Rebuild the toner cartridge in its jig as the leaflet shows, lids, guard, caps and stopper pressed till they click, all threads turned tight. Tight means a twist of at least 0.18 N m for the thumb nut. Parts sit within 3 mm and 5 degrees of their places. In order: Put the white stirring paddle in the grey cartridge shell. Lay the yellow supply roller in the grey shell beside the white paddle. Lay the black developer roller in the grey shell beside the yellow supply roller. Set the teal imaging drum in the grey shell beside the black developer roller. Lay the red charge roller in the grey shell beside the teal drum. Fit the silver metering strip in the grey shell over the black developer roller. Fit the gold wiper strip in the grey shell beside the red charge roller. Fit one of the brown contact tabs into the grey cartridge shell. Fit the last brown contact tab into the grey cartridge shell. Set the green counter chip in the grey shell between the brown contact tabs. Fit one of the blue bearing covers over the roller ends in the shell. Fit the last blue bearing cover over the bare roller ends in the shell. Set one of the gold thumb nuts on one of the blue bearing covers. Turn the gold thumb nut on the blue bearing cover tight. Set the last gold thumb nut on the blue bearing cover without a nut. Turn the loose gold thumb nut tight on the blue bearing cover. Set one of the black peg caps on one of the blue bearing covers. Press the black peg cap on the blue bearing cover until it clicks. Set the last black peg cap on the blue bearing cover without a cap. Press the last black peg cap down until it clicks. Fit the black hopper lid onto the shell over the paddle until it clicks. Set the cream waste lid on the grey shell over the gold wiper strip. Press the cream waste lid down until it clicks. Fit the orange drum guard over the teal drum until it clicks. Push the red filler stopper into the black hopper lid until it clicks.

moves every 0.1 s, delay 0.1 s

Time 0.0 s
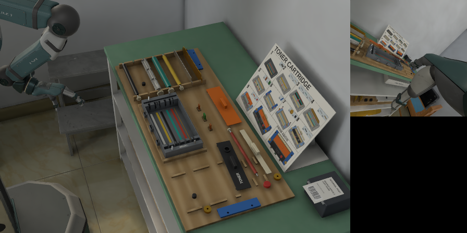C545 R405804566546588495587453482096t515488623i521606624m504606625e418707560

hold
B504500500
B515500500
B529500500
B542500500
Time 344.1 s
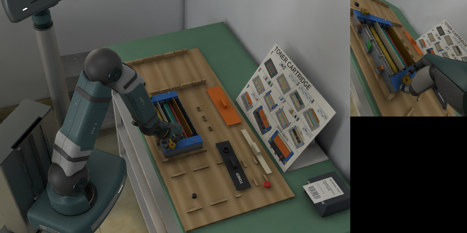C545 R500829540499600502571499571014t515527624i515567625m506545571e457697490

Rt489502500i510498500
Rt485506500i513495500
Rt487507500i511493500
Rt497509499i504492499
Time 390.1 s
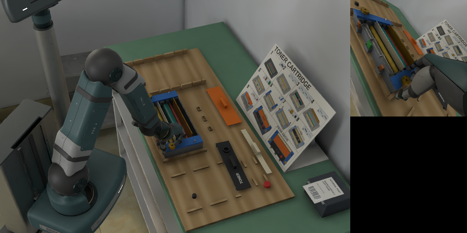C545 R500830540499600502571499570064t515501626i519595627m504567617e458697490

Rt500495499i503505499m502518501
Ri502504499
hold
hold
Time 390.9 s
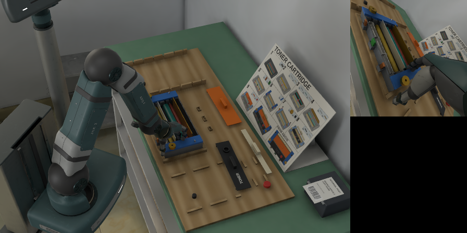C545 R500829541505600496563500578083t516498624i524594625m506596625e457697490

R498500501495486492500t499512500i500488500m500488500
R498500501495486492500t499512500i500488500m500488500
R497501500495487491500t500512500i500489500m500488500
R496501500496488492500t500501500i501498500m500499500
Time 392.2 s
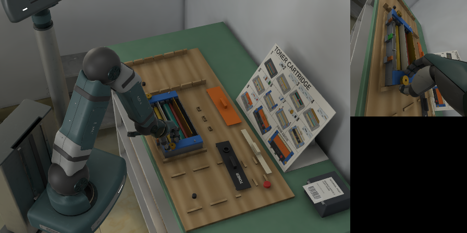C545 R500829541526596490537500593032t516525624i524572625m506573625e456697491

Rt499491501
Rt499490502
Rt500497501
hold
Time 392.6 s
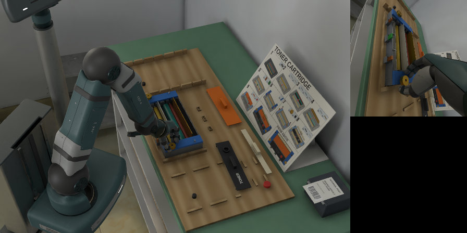C545 R500829541526596490537500593034t515522624i524572625m506572625e456697491

R499501500
R499502500t500503500
Rt501508498i500497499m500497499
Rt501516496i500493498m500494498
Rt502521494i499489498m500490497
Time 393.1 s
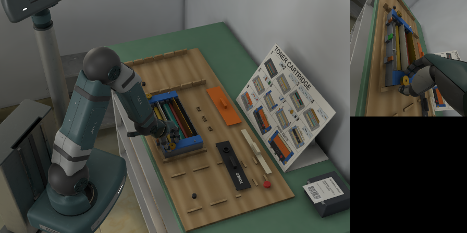C545 R500829541526596490537499593033t515523624i523572625m506572625e456697492

Ri499492499
Rt501514496
Rt500498501i501503501m500502502
Rt501510498i500498500m500497500
Rt502521493i500493498m500491497
Rt503526490i499490497m500489495
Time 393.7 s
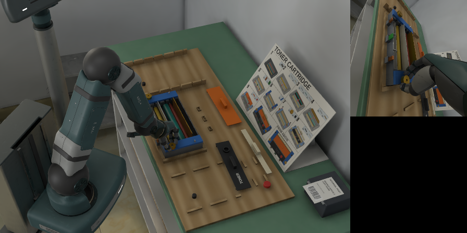C545 R499829540526596490537500593020t516530623i523565624m506565624e456697492

Rt502527490i499488497m499488496
Rt502526490
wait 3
R501501501
hold
hold
R502501501501505503500
R503501501503510507500
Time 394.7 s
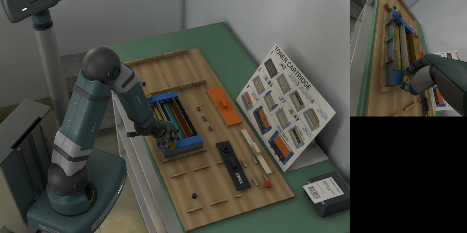C545 R499829540525596490538500593017t516531624i523563624m506564624e456697492

R503500500504512508500
R503500500505513508500
R503500500505514508500
R503500499505514508500
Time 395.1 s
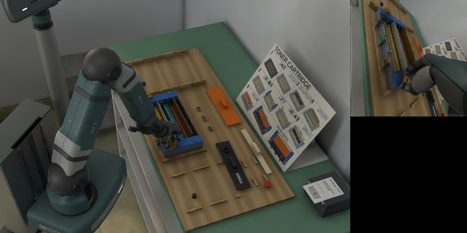C545 R499829541512599493554499584017t515531623i524562624m506564624e456697491

R503500499506514508500
R503501499506514507500
R503501498506514507500
R502500498507514507500
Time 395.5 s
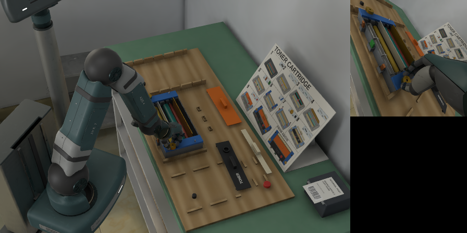C545 R500829541500600501569500572017t514531623i524562624m506564624e457697491

R502501498507514506500
R502501498507513506500
R502501498508513505500
R502501497508513505500
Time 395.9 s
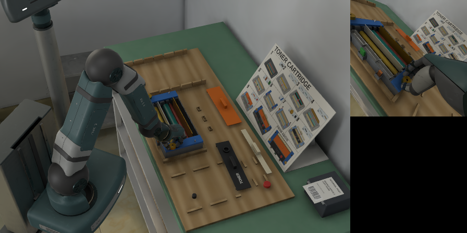C545 R500829541492599512582500557016t513531623i524561624m506565625e458697490

hold
R501501499501503502500t507526489
hold
hold
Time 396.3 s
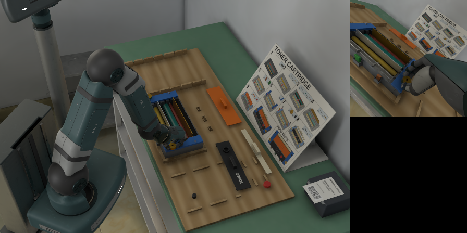C545 R500829541490598518587500549017t513532623i524561624m506565625e458697490

R500500500500500500500
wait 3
R500500500500500500500
hold
Rt507526490m500487495
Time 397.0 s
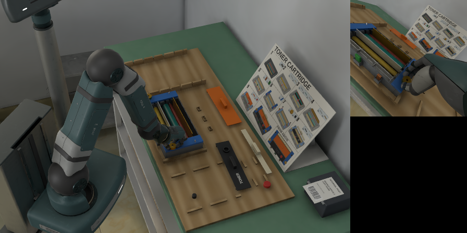C545 R500829541490598518587500550016t514532623i524562624m506565625e458697490

hold
Rt507524490m500488495
Rt503512496i499496498m500494498
Rt499500500i500501500m499500500
Rt500498500i500502500m499502500
Rt500496500i500504500m500504500
Rt501491500i500509500m500508500
Rt501490501i500509501
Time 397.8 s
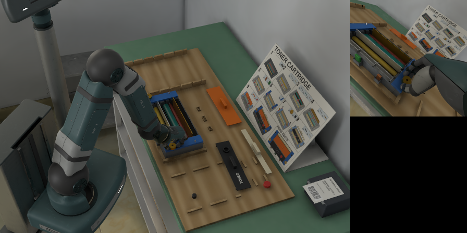C545 R500829541490598518587500550022t514529623i524564624m506568625e458697490

Rt501494501m500503501
Rm501500501
hold
hold
R502501499497496498500t500501500i500499500m500499500
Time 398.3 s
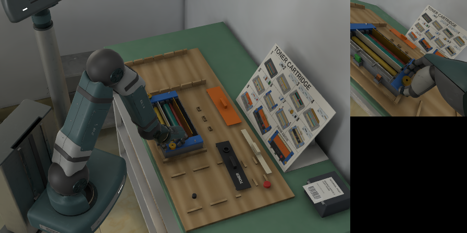C545 R500829541490598518587500549038t515520624i524573625m507573625e458697490

R503502499493491496500
R502502500492488495500
R500501501492487494500
R499500501492486494500m500501501
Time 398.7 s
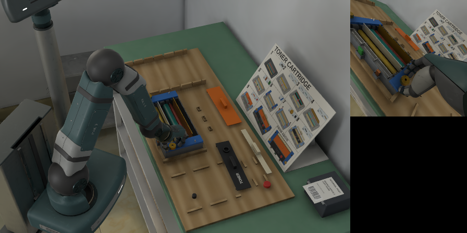C545 R501830540493599510581500559035t515521624i524572625m507571625e458697490

R499500502493486494500
R499500502494487494500m500501501
R498500501494487493500
R498500501494486493500
